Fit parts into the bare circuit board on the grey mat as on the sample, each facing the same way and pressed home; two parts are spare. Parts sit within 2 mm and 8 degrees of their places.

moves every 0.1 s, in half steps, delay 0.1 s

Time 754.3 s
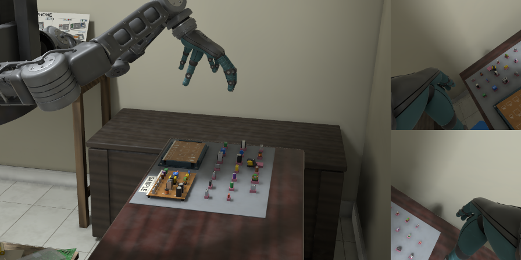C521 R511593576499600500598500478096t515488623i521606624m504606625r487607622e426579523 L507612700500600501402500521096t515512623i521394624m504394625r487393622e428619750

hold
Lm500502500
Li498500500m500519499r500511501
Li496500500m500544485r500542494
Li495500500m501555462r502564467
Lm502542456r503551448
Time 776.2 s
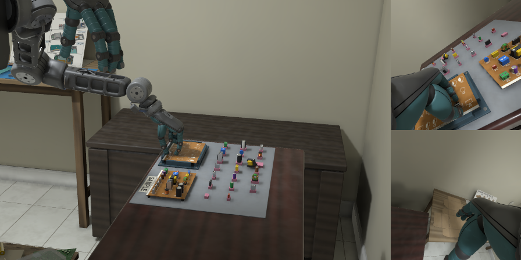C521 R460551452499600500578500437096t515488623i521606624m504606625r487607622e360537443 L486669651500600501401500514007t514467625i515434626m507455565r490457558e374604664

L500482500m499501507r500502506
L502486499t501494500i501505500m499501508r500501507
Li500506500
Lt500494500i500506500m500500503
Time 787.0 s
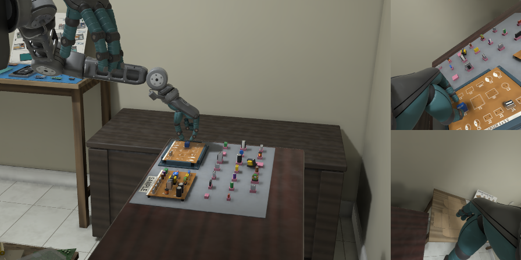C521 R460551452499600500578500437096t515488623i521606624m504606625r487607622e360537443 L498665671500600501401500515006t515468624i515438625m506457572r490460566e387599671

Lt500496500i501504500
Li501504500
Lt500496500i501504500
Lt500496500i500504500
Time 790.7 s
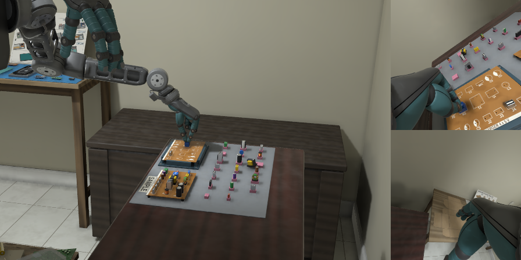C521 R460551452499600500578500437096t515488623i521606624m504606625r487607622e360537443 L499666671500600501401500515000t515458624i517447626m507455563r490457556e387599671

L499510498
L499510498
L500500500
hold
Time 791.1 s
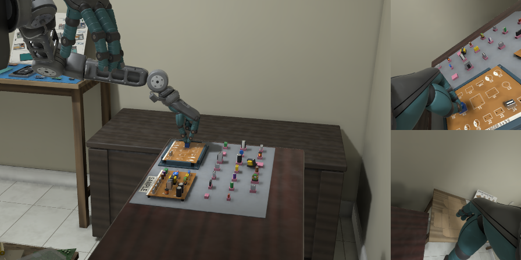C521 R460551452499600500578500437096t515488623i521606624m504606625r487607622e360537443 L499667671500600501401500515000t515458624i517448626m507455563r490457556e387600671

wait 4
L497502499t501488495i501513495m500500501
Lt501497498i500504498m500501504r500502504
Lt501508500i499493500m500501508r500501505
L497504502t501513500i499488499m500501510r500503507
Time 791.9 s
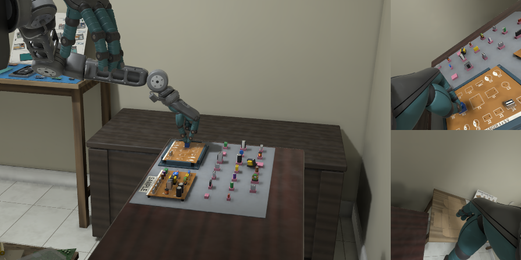C521 R460551452499600500578500437096t515488623i521606624m504606625r487607622e360537443 L499667671500600501401500515000t514458624i516447626m507455564r490457556e387600671

Li498487500m500502505r500502507
Li499488500m500501504r500501505
Li499494500
Li500499500
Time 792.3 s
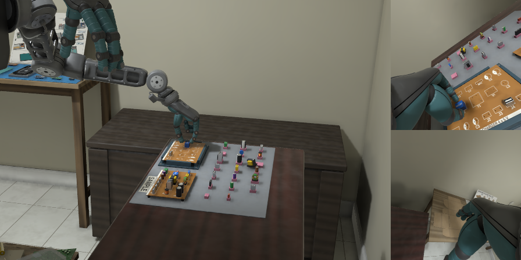C521 R460551452499600500578500437096t515488623i521606624m504606625r487607622e360537443 L498667671500600501401500515010t515471624i515435625m507457573r490460565e387600671

Li500502500
L502492499
L503486498t500499500i500503500
L517484496500494500500t500496499m499499499
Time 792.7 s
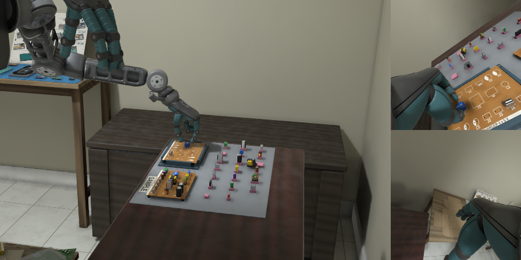C521 R460551452499600500578500437096t515488623i521606624m504606625r487607622e360537443 L498666671500600501401500515011t515471624i515434625m507457574r490460566e387600671

L536484493500488500500t500499500m499499500
L569488486500476500500t500497499i500503499
L597494480500466500500t500503501i500499500m500500501
L613498476500460500500t500498500i500503500m500500499
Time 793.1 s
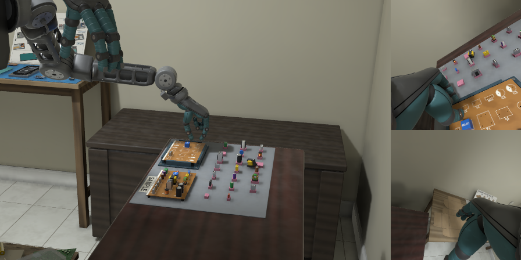C521 R460551452499600500578500437096t515488623i521606624m504606625r487607622e360537443 L509664669500600501400500502007t515469624i515437625m506456574r490460566e394602670

L618500475503458501500t500494499i501507499m500500497r500500497
L619500474503458501500i501508498
L619500474502458499500t500502501i500497501m500500502r500500501
L618502475502458499500m500500502
